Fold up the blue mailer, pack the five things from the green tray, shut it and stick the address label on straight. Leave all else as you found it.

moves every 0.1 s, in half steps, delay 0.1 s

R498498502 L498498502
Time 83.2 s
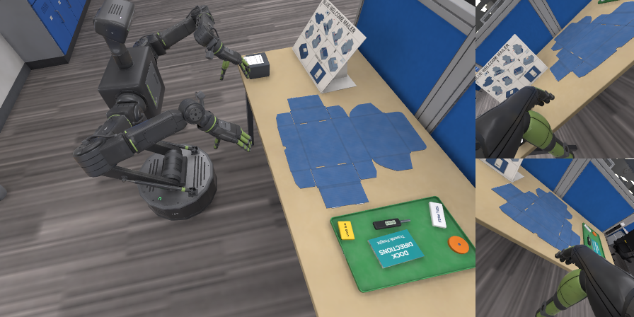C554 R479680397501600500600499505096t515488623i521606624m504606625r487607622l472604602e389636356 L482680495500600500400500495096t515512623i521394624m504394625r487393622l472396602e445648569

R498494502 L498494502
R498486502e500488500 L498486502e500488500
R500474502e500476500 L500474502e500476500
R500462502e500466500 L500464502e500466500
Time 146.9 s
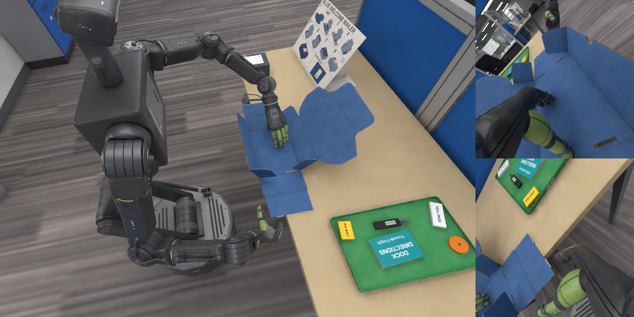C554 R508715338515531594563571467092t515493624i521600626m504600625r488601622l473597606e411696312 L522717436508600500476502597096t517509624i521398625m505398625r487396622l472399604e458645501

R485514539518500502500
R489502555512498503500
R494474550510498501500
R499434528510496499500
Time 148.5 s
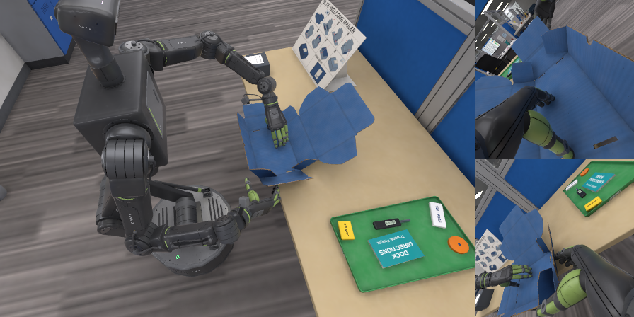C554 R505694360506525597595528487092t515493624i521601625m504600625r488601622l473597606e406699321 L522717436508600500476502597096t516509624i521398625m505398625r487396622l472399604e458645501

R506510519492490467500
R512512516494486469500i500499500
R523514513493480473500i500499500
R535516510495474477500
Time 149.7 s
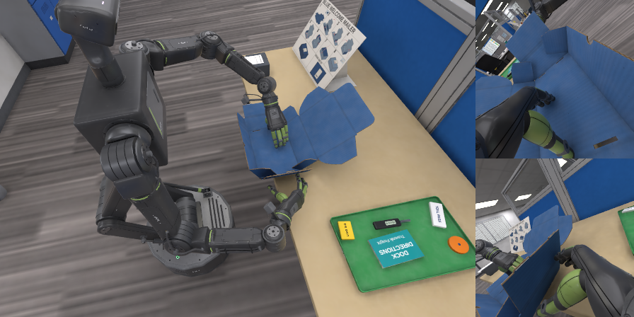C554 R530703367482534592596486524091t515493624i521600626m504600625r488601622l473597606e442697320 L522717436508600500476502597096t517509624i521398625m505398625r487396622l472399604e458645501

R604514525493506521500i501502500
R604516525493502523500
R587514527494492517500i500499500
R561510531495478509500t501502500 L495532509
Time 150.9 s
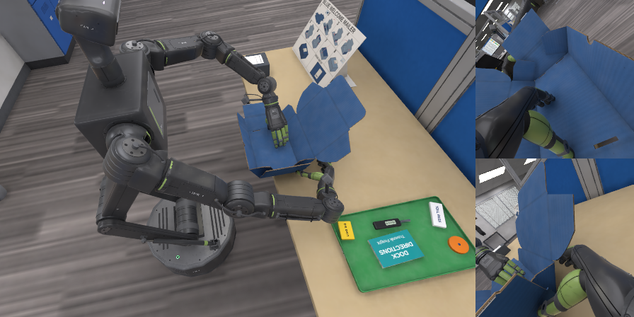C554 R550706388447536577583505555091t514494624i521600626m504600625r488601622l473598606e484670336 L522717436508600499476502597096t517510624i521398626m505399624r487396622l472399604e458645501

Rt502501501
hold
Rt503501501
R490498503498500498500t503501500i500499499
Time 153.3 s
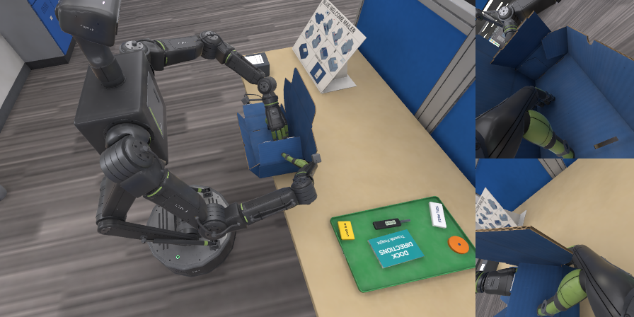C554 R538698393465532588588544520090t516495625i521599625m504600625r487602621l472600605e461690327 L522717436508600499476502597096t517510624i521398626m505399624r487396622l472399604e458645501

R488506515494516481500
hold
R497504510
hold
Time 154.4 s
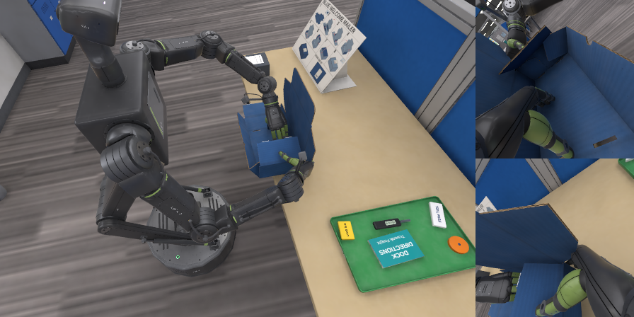C554 R538699394473535590592538513092t518492624i521599625m504600625r487601622l472600605e457693327 L521716437507600501476501597096t515508624i521398625m504397625r487396622l472399604e458644502

Rt497502500i500501500 L475442507496490500500t500485503i500509502m500506500e482460532
Rt496502501e497498494 L474446495492480499500t501469503i499516503m500510500
L478458485488474499500t500496499i500504499m500506499r500505500l500506502
Rt495502501 L483468478486470498500t500502497i500504498m500511500r500511500l499506502
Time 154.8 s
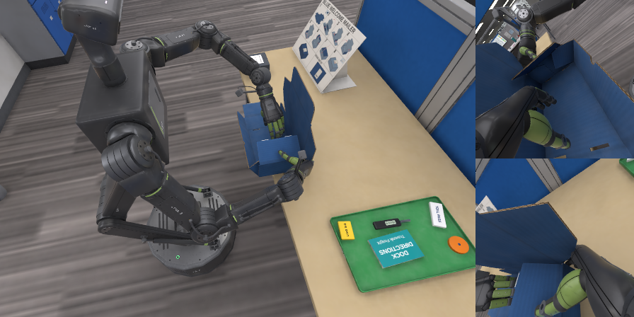C554 R537699394474536590592537512093t518492624i521600625m504600625r487601622l472600605e456692326 L517705437508600496464507593063t516487627i521411628m504406625r487404622l473408608e453636509

Rt494503500 L483474474486468498500t499507497i500501498m500511500r500511500l499506501
L483472474484468498500t500496499i500508499m500505500r500504500l499501499
Rt493503500 L481472476484468498500t500497500i500503500m500504500r500503500
Rt493503500 L481472474484468498500t500496500i500504500l499497498
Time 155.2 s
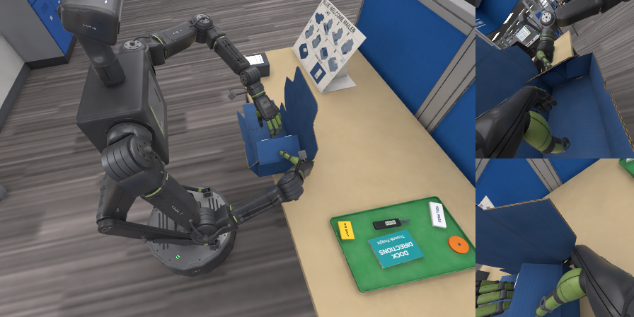C554 R537699394474536590592537512093t517492624i521600625m504600625r487601622l472600605e456692326 L514700431512598487443517581062t515491625i521415626m504414625r487413622l473417611e450632512

L479472471484468498500t500490500i500504500m500504500l499497498
Rt493504499 L481472474484468498500t500499500i500501500m500501500l499495498
Rt492504499 L483472476484468498500t500501500i500501500l500500499
Rt492505499 L485474476484468498500l499497498
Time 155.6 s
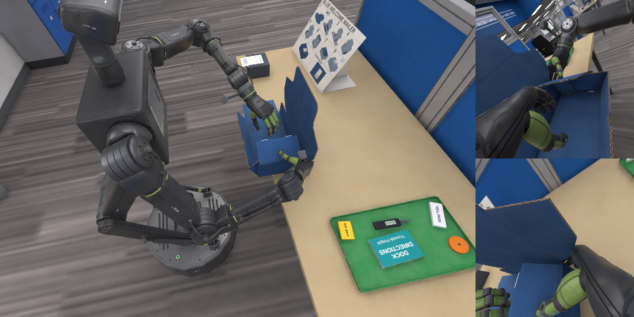C554 R537699394474536590592537512093t516492623i521600625m504600625r487601622l472600605e456692326 L510694425517596479426527562056t515488625i521417626m504417625r487416622l473417611e445640514

Rt492505500r500499500 L483474472484468498500l499496498
L481478470486466496500l499495498
L480482467490466497500l499496498
Rt493505501 L478486463497466496500l499496498e521548462
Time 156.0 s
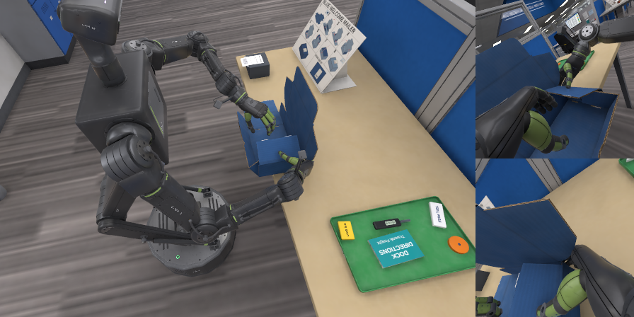C554 R537699394473536590592538512092t515493623i521600625m504600625r487601621l472600605e457692326 L506689418525593474414534539057t515489625i521417626m504417625r487416622l473418611e443653511

L477492459502466496500l499496498
L475498457507466495500l499496498
Rt493505501r501498500 L473500454509466495500
L471502454510466497500
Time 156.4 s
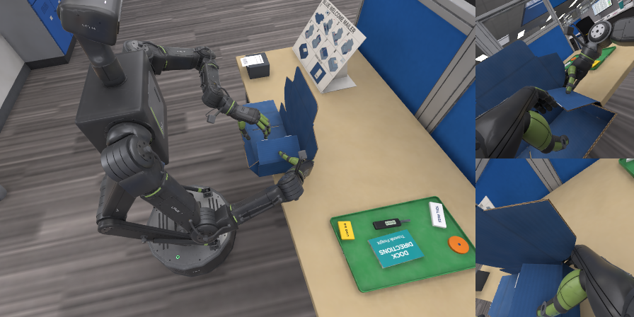C554 R537699394473536590592538512093t514492624i521600625m504600625r488601621l472600605e457692326 L502688410534593485408536516057t515489625i520418626m504417625r487416622l473417611e451664497

L470504450510468497500
Rt495508501r500501500 L472504450510468497500i502498500e539536390
Rr499501500 L474504451510466497500e530532385
Rt495508501 L474504451509468495500e485568377
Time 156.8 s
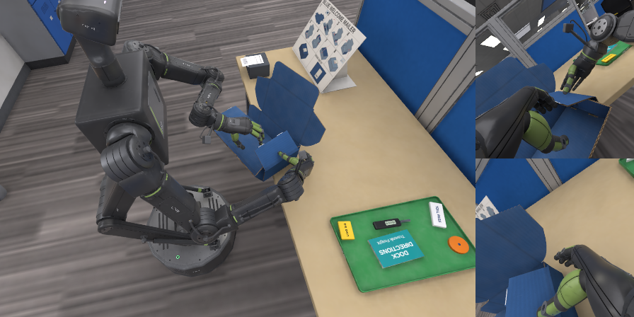C554 R537699394473536590592538513094t514492624i521600625m504600625r488600621l472600605e457692326 L496688401538592500408538493057t515489625i520417625m504417625r487416622l473417611e459673473

L480504465506480499500i502498500e463570409
Rt495508502 Le476534463
Rt500501501 Li499500500
Rt504496500 L498500504502500498500i499501500
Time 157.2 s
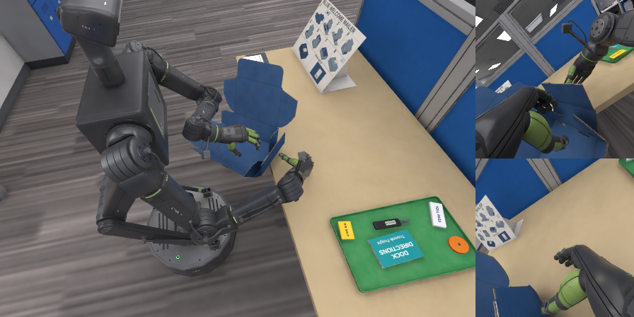C554 R537700394473536589592537512086t509499625i521600625m504600625r487600621l472600605e456693326 L494689396539592506409539486058t515490625i522416625m504417625r487416622l473417611e454682462

Rt505495499
Rt504496499
hold
hold
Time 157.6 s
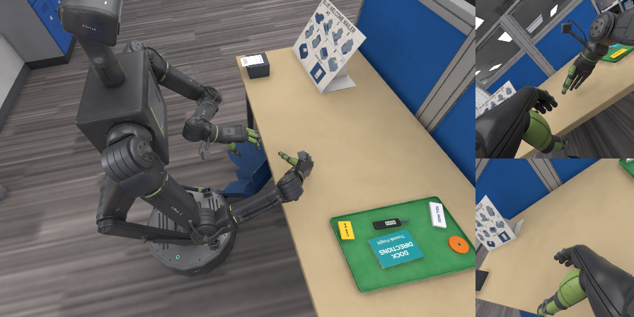C554 R537700394474536589592537512091t514494625i521600625m504600625r487600621l472600605e456693326 L494689396539592507409540486058t515490625i521417625m504417625r487416622l473417611e454682462

R496496502
R494494501
hold
hold
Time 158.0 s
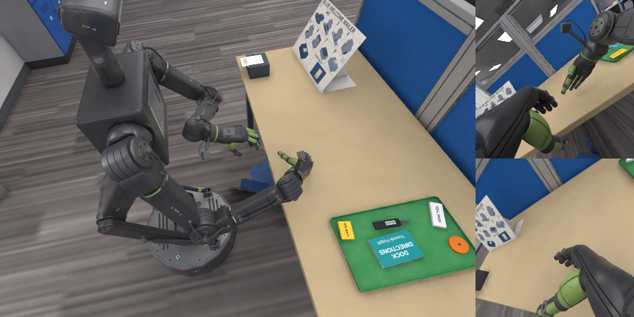C554 R537699394474536589592537512091t514494624i521600625m504600625r487600621l472600605e456693326 L494689396539592507409540486058t515490625i521417625m504417625r487416622l473417611e454682462

hold
R503466474493498495500 L483506524493490509500e460532501
R505438444483496488500 L468512547486480516500e412568493
R492440429480494485500 L461516554484474518500e391574485
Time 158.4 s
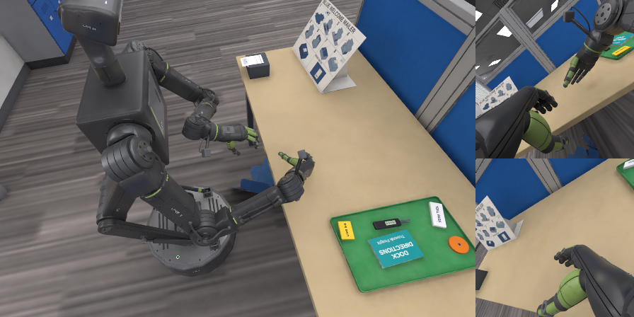C554 R538693388474543587594533511091t514494624i521600625m504600625r487601621l472600605e458690321 L490691401533594504408533478058t515490625i521417625m504417625r487416622l473417611e445689461

R477462425479494487500 L463518554484474516500e392560477
R465480419481494488500 L465518554484474516500e400546476
R456494416481494488500 L465520554486474516500e408536475
R452500416481494488500 L468522552486474518500e418524476
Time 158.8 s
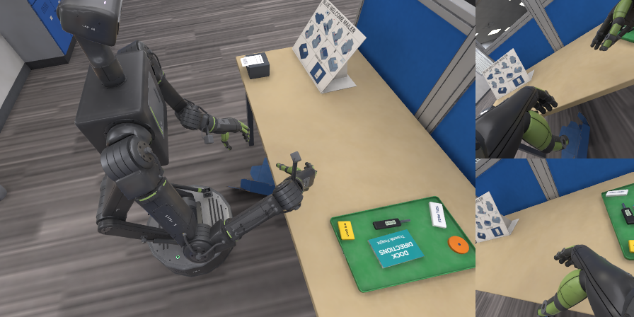C554 R531689370476558578596526510091t514494624i521600625m504600625r487601621l472600605e453687307 L482695412520598497411516457058t515490625i521417625m504417625r487416622l473417611e422700456

R450500415481494488500 L469524553486474518500t500499500m500501500r500502500l499498498e430516481
R450500415481494490500 L473526553486476516500t500494500i500503500m500502500e441512489
R450500415481494490500 L478532552484476516500t500499500i500501500m500501500l499498498e448508494
R450502415481494488500 L482538550484474518500l500499499
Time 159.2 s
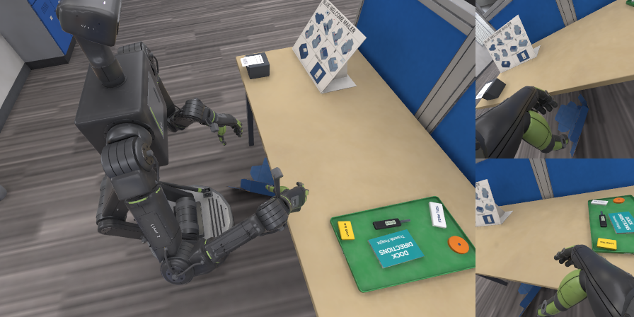C554 R520689350479571568598519511091t514494624i521600625m504600625r487601621l472600605e440683293 L476702423507599487420498440053t515486625i521418625m504418625r488417622l473416609e408703454

R452502416479494487500 L486540551486474518500
R452500416479494489500e436480466 L486542551486474518500
R452500416481494490500 L488544549486474518500
R450502415481492488500 L488544551486476516500
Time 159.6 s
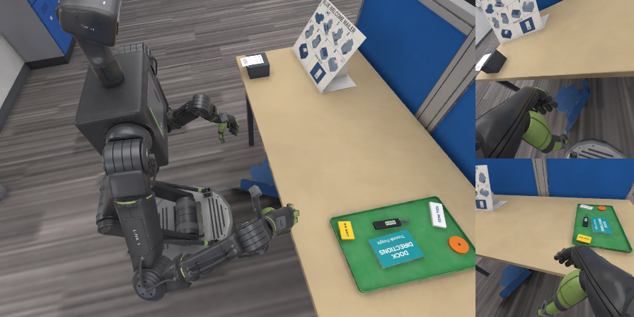C554 R510690331484582556599511512091t514494624i521600625m504600625r487601621l472600605e425678286 L473711434497597476435480427055t515488625i521418625m504418625r488417622l473415609e401703454

R450502415479492487500 L488544551484476516500
R451502418481494490500 L488544551484474518500
R452502416481494490500 L488544549486474518500e487500505
R452504416481494488500 L488546549486476518500e493498527
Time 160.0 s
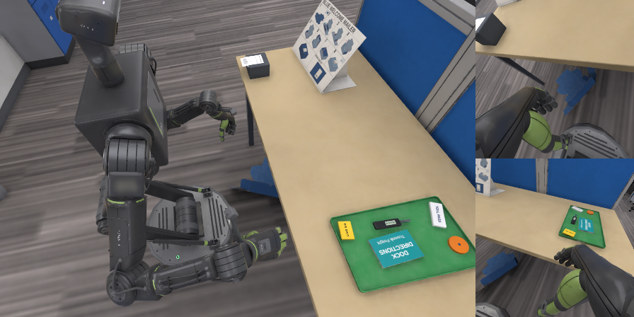C554 R499691311490590542599504516091t514494624i521600625m504600625r487601621l472600605e411676284 L470721444490592463453463420055t515488625i521418625m504418625r488417622l473415609e396703454

R455504422481496490500 L488546551484476518500e495496546
R471502452489498495500 L488544553484474518500e496494552
R492500485 L488540549486476516500e496494550
L494526530493486509500e496496532
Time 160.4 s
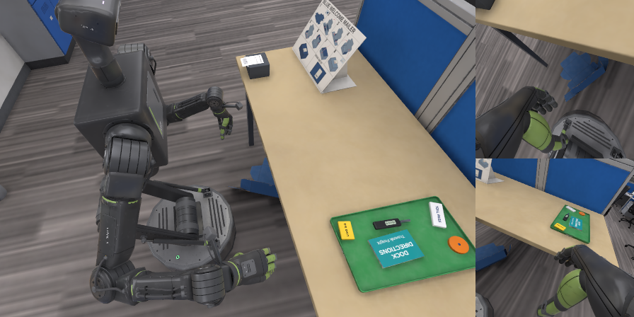C554 R492692300494594534598499518091t514494624i521600625m504600625r487601621l472600605e403675285 L467731454486585450475448418055t515488625i521418625m504418625r488417622l473415609e395702464

L499508510
hold
L500498502500500500500
hold
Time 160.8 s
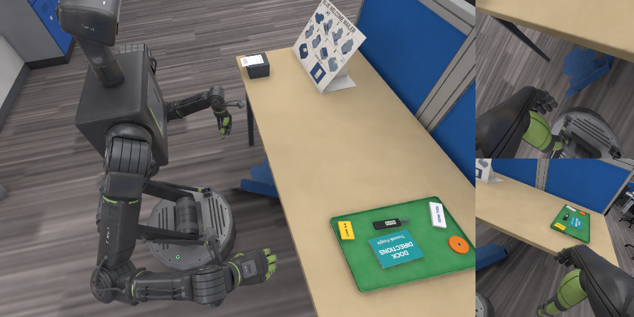C554 R493692300494594534598500518091t514494624i521600625m504600625r487601621l472600605e403675285 L467732455486585449477447418055t515488625i521418625m504418625r488417622l473415609e394701466

hold
hold
R502498502 L502500502
R503498504 L504502502
hold
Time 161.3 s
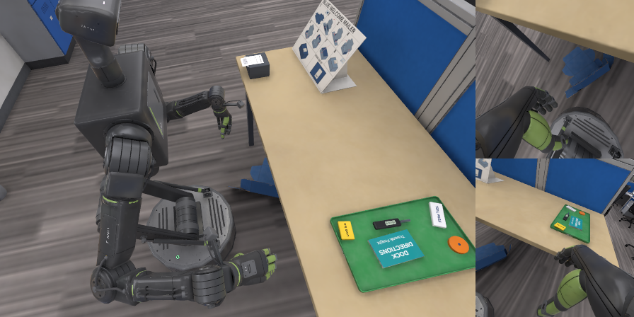C554 R493692300494594534598500518091t514494624i521600625m504600625r487601621l472600605e404675285 L467732455486585449477447418055t515488625i521418625m504418625r488417622l473415609e395701466

hold
hold
R500500502
R500506502e502510504 L500506500
R500512502e502518502 L500512500e502514500
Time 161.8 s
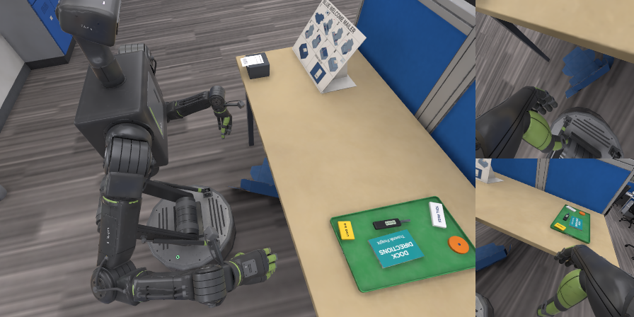C554 R493692300494594534598500518091t514494624i521600625m504600625r487601621l472600605e404676285 L467733455486585449477447418055t515488625i521418625m504418625r488417622l473415609e395702466

R500518502e502522500 L500520502e502522500
R500524502e500526498 L502524502e502526500
R500530502e500532500 L502532502e502532500
R502536502e500538500 L500538502e502538500
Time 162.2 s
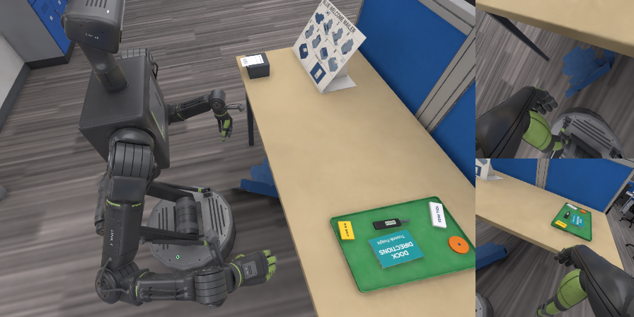C554 R493698300494594534598500518091t514494624i521600625m504600625r487601621l472600605e404682286 L467738455486585449477447418055t515488625i521418625m504418625r488417622l473415609e395708466

R502542500e500542500 L500544502e500542500
R500548500e500544502 L500548502e498542500
R500550502e498546504 L500550502e498542498
R502546502e498544502 L500548500e500542498
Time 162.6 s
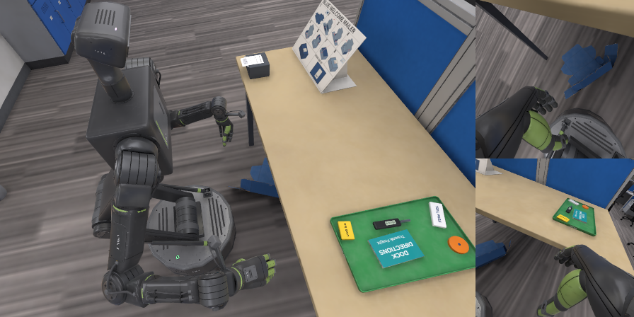C554 R493709300494594534598500518091t514494624i521600625m504600625r487601621l472600605e404692286 L467749455486585449477447418055t515488625i521418625m504418625r488417622l473415609e394717466

R502540502e500542500 L502542500e502542500
R502536502e500540500 L502538502e502542500
R502536502e500540500 L500538502e502540500
R500540502e500540500 L500540502e500540500
